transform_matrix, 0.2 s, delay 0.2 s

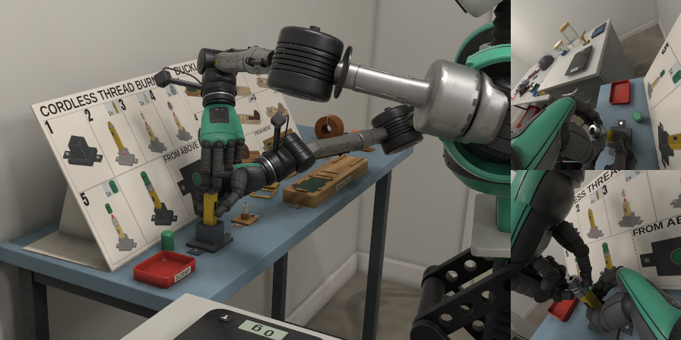R 524 132 65, 2 90 -43, 100 -3 -1, 14, tips 15 32 124, 23 62 125, 6 61 125, -10 43 56, -22 42 51. L 524 135 119, 0 0 -100, 40 -91 0, 18, tips 15 -31 124, 24 -64 125, 6 -64 125, -10 -43 56, -22 -42 51. Camera 92 1262 530, 28 -91 -31, -95 -31 3
right matrix: 0.021 1.000 0.021 0.524 0.432 -0.028 0.901 0.132 0.902 -0.010 -0.433 0.065; gripper: 0.014; thumb: 0.015 0.032 0.124; index: 0.023 0.062 0.125; middle: 0.006 0.061 0.125; ring: -0.010 0.043 0.056; little: -0.022 0.042 0.051
left matrix: 0.915 0.404 0.002 0.524 0.404 -0.915 0.001 0.135 0.002 0.000 -1.000 0.119; gripper: 0.018; thumb: 0.015 -0.031 0.124; index: 0.024 -0.064 0.125; middle: 0.006 -0.064 0.125; ring: -0.010 -0.043 0.056; little: -0.022 -0.042 0.051

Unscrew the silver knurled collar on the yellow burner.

right matrix: 0.021 1.000 0.019 0.523 0.436 -0.026 0.899 0.132 0.899 -0.011 -0.437 0.062; gripper: 0.000; thumb: 0.014 0.058 0.114; index: 0.021 0.048 0.120; middle: 0.005 0.048 0.119; ring: -0.010 0.044 0.055
left matrix: 0.965 0.264 0.003 0.524 0.264 -0.965 0.000 0.135 0.003 0.000 -1.000 0.121; gripper: 0.023; thumb: 0.015 -0.028 0.124; index: 0.024 -0.067 0.125; middle: 0.006 -0.067 0.125; ring: -0.010 -0.043 0.055
